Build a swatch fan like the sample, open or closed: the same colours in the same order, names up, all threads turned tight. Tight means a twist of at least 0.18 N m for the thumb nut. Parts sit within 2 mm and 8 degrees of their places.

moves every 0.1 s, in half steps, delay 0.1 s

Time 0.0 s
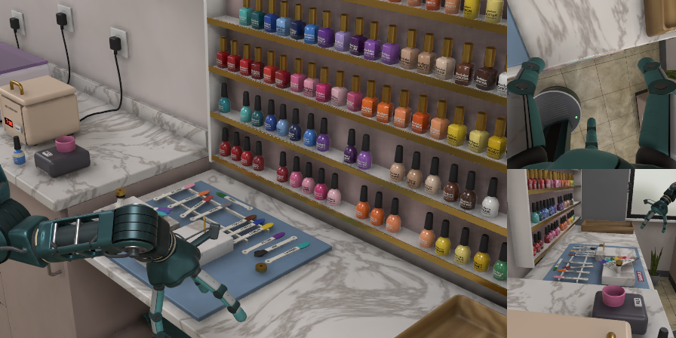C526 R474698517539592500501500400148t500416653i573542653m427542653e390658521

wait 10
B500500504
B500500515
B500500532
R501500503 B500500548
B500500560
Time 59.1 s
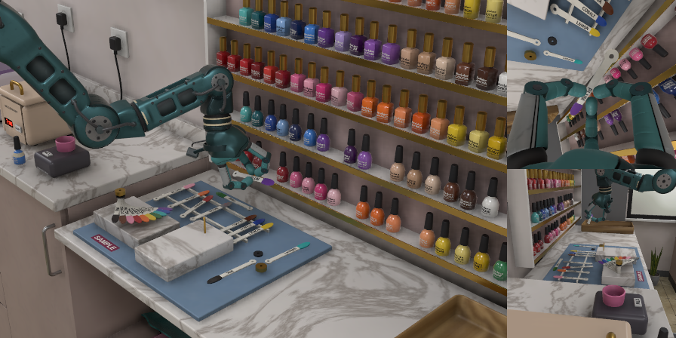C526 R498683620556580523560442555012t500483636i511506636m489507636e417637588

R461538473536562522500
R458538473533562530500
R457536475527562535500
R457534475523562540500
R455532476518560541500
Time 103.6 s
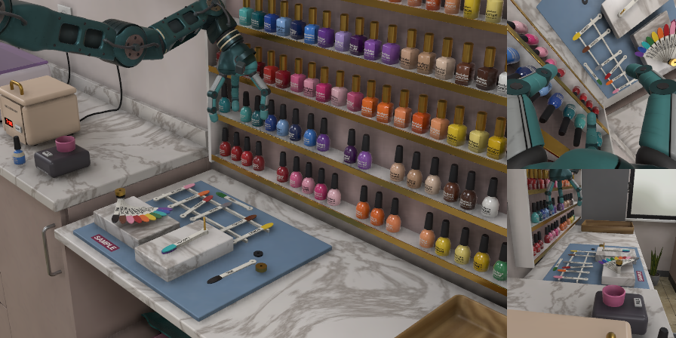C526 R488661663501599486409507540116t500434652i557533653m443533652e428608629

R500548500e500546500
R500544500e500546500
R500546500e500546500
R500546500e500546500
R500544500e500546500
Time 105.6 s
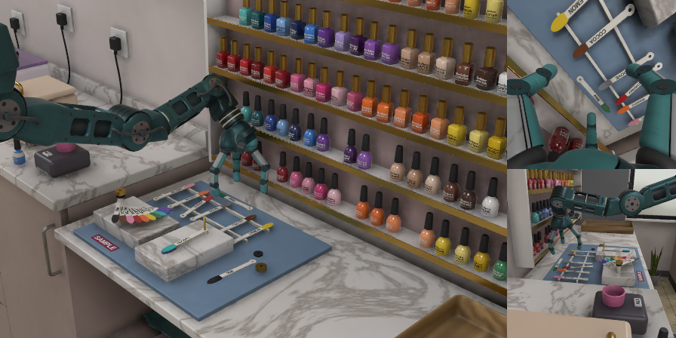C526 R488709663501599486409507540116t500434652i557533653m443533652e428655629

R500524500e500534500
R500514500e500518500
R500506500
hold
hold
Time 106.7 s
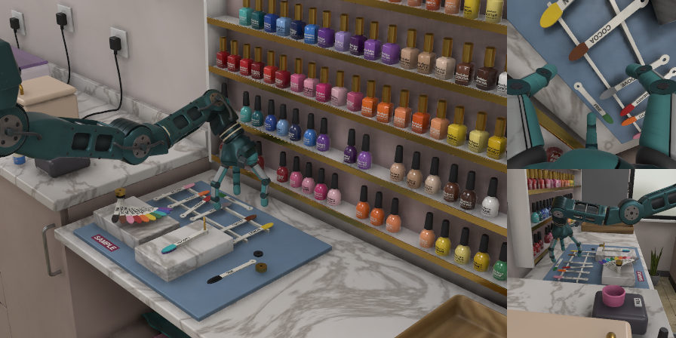C526 R489718663501599486408507539116t500434652i557533653m443533652e428664629

R500510500
R500506500
R500504500
R498504496
R493504493
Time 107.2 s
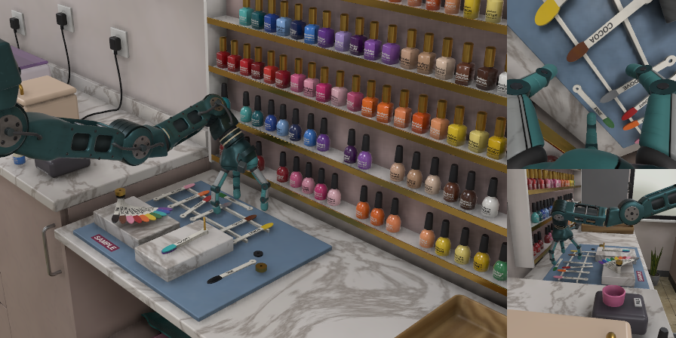C526 R488720663501599486408507539115t500434652i557533653m443533652e428664628

R488504489m500500501
R486502488
hold
Rm502499501
hold
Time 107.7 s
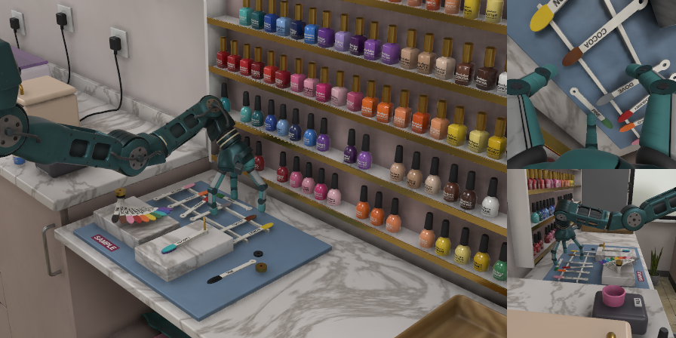C526 R487720661502599487408507539117t500434652i557533653m441534652e426670626

R498504499m503498500
hold
R497504498
R496504495m503498501
R496502495
Rm504498501
hold
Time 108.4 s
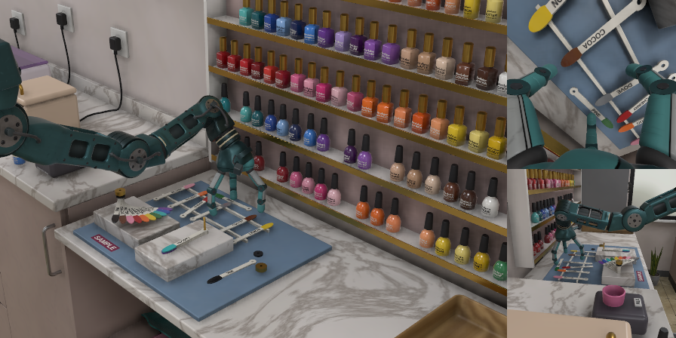C526 R486720661502599487408507540117t500434652i557533653m441534652e426670626

R498504499
hold
R498502499m504498501
R498492499
R499480502500498500500
R498472520506494499500m501499500
R494474540512490501500m498501499
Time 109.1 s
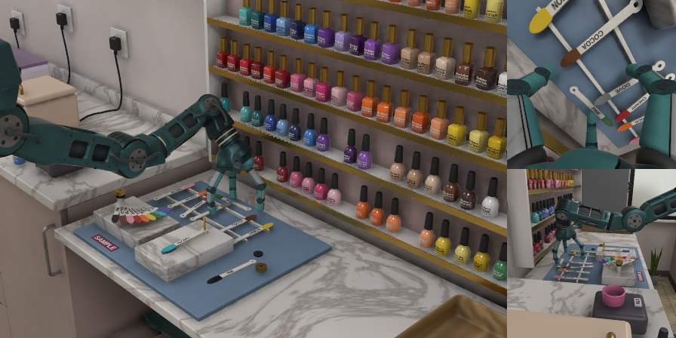C526 R486719661501599487408507539114t500434652i557533653m445532653e426670626

R489488558515484503500
R487506561515482506500t500503500i498499499m501499499
R488516552512484504500t500508500i493496500m507496500
R494516537509490501500t500512500i490494500m511494500
R496510519t500510500i489494500m511494500
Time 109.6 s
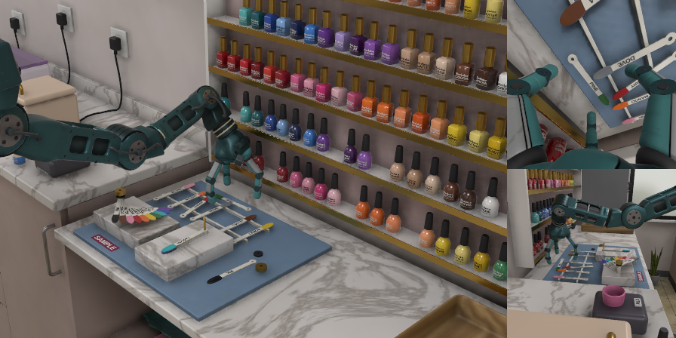C526 R484717674500600497404501528110t500437652i555532652m446531652e425667629

Rt500507500i490494500m510494500
Rt500504500i490494499m510494497
Rt500504500i490494495m510494493
Rt500506500i490494491m510494489
Rt500511496i489494487m511494487
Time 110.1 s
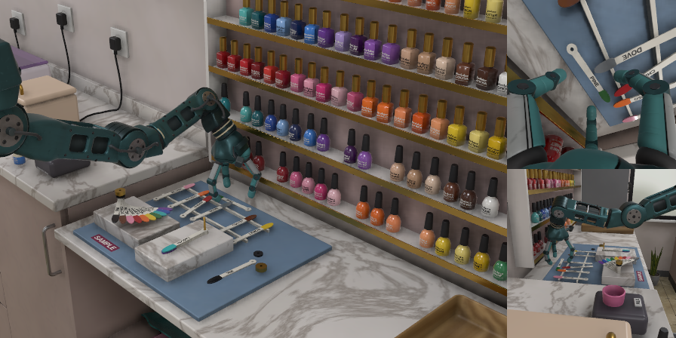C526 R483718676500600500403500526080t500448652i541524652m461523651e425666630

Rt500512492i490494489m510494491
Rt500511489i490494493m510494495
Rt500511488i491495497m509495498
Rt500510492i494497499m505497499
Rt500508495i495497499m505497499
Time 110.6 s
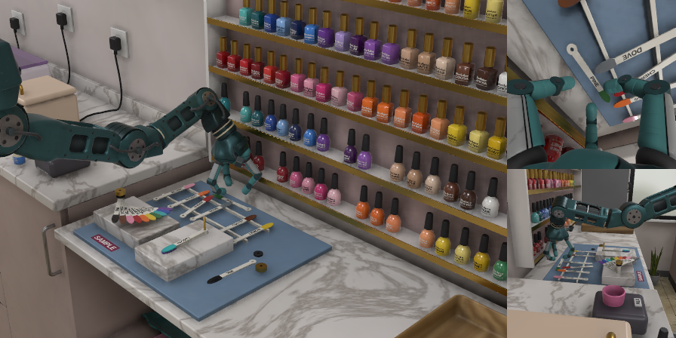C526 R483718676500600500403500526045t500464643i525514637m477514637e425666630

Rt500506499i495497500m504498500
Rt500504500
Rt500504500
Rt500506500
Rt500502499i499499499m501499499
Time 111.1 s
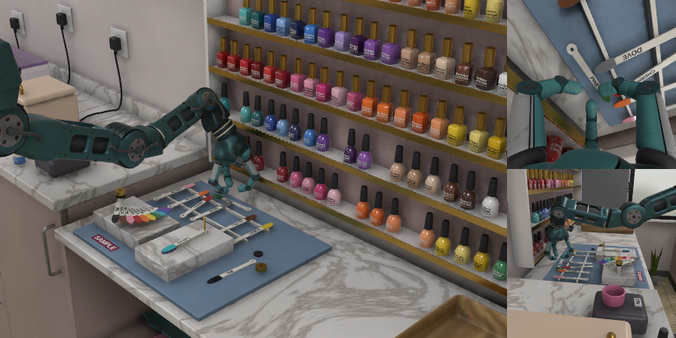C526 R483718676500600500403500526026t500475637i517510637m483510636e425666630

Rt500502500i500500499m501500500
Rt500501499i499499499m501499499
hold
Rt500501500
Rt500501500
Rt500502501i501501501m499501501
R502502501
R503512499499500504500
R501522498499500509500
